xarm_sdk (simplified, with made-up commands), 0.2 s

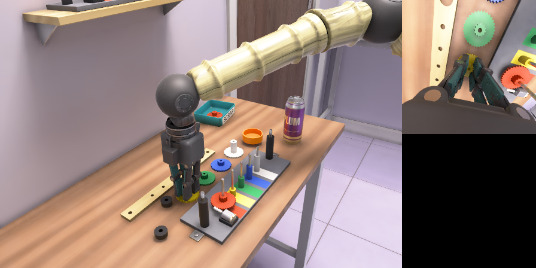R 739 117 25, 0 0 -100, -99 -15 0, 13. Camera 294 456 488, 65 -57 -50, -69 -72 -6
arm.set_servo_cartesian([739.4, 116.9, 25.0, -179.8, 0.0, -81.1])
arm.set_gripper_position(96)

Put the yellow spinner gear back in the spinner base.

arm.set_servo_cartesian([738.7, 116.3, 38.7, -179.8, 0.1, -81.1])
arm.set_gripper_position(0)
